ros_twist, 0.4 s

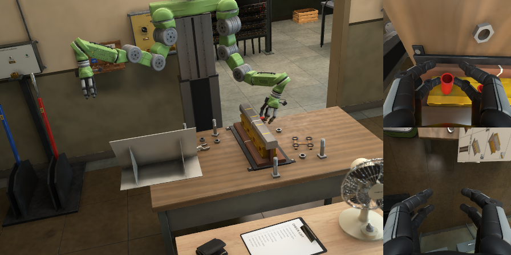R 405 -659 397, 21 0 -98, 98 1 21, 54, tips 18 -35 147, 18 35 147, -18 35 147, -18 -35 147. L 429 295 66, -1 -41 -91, 100 0 -1, 44, tips 19 30 146, 18 -30 146, -18 -18 144, -18 19 145. Base. Camera 2231 -338 1099, -87 9 -48, 17 98 -12

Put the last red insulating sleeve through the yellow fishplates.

right_twist: {linear: {x: 0.000, y: 0.000, z: 0.000}, angular: {x: 0.00, y: 0.00, z: 0.00}}
right_gripper: {position: 0.054}
right_thumb: {thumb_x: 0.000, thumb_y: 0.000, thumb_z: 0.000}
right_index: {index_x: 0.000, index_y: 0.000, index_z: 0.000}
right_middle: {middle_x: 0.000, middle_y: 0.000, middle_z: 0.000}
right_ring: {ring_x: 0.000, ring_y: 0.000, ring_z: 0.000}
left_twist: {linear: {x: 0.007, y: -0.014, z: -0.005}, angular: {x: -0.03, y: -0.02, z: -0.09}}
left_gripper: {position: 0.043}
left_thumb: {thumb_x: 0.000, thumb_y: 0.000, thumb_z: 0.000}
left_index: {index_x: 0.000, index_y: 0.000, index_z: 0.000}
left_middle: {middle_x: 0.000, middle_y: 0.000, middle_z: 0.000}
left_ring: {ring_x: 0.000, ring_y: 0.000, ring_z: 0.000}
cmd_vel: {linear: {x: 0.000, y: 0.000}, angular: {z: 0.000}}
